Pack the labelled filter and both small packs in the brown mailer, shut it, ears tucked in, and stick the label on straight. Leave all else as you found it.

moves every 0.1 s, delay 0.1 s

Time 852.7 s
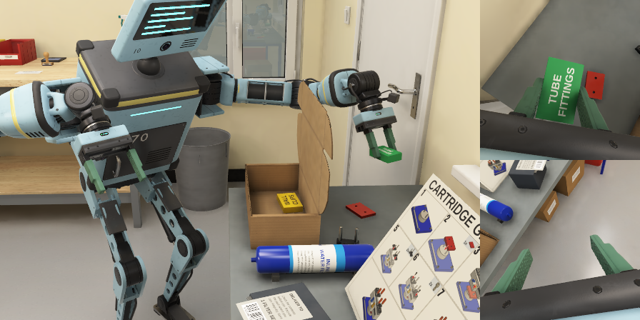C521 R439604477548571448427500432086e338580496 L602620564527585454410505457049e550597655

B509460551
B509460552
B509460552
B509460552
B509461551
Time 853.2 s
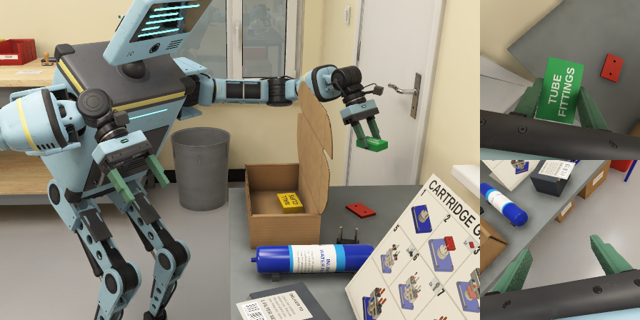C521 R455604469557571459442500419086e353580467 L598620586535585461420505440049e529597665

B509461550
B509461550
B508462550
B508462549
B508463548
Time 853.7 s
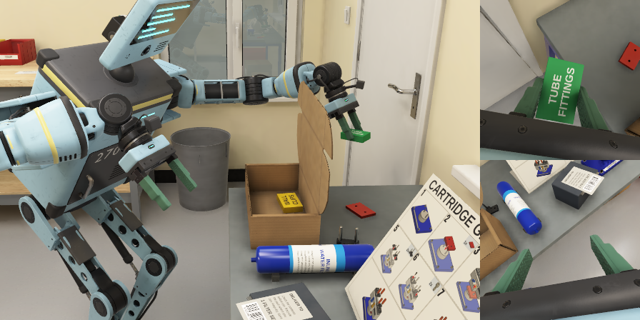C521 R470604464564571470457500410086e368580447 L591620604542585467432505427049e511597669

B508464547
B508465546
B508466545
B507466543
B507467542
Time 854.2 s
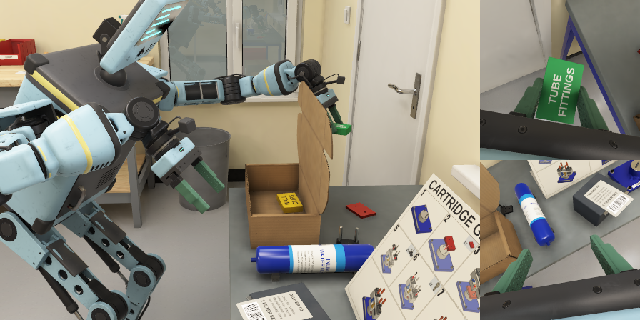C521 R487604462568571482474500404086e389580426 L580620622547585475446505416049e490597672

B507469540
B506470539
B506472537
B506473535
B505474533
